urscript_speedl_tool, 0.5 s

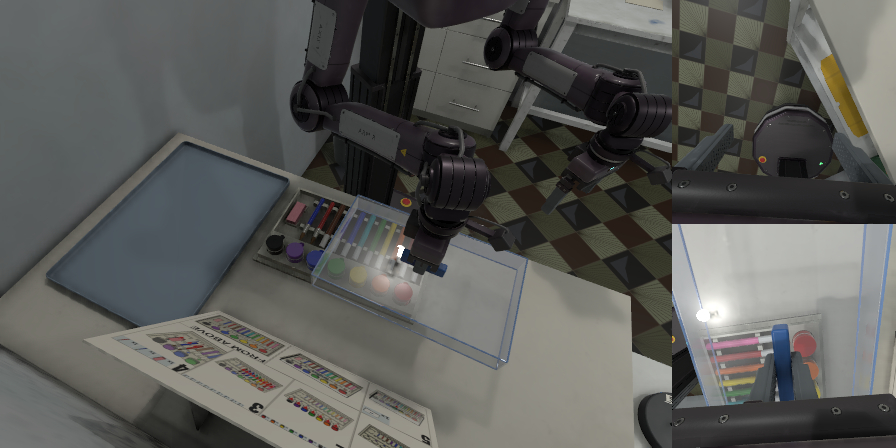R 165 554 310, 1 100 0, -44 0 -90, 16. L 500 572 480, 0 100 0, -87 0 -49, 110. Base. Camera 670, 2 82 58, 100 -2 0

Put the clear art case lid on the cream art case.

speedl(in_tool([-0.200, -0.041, 0.001, 0.00, 0.00, -0.07]), a=5) # right
rq_move(255) # right
speedl(in_tool([0.000, 0.001, 0.000, 0.00, 0.00, 0.00]), a=5) # left
rq_move(0) # left
set_base([0.000, 0.000, 0.000])
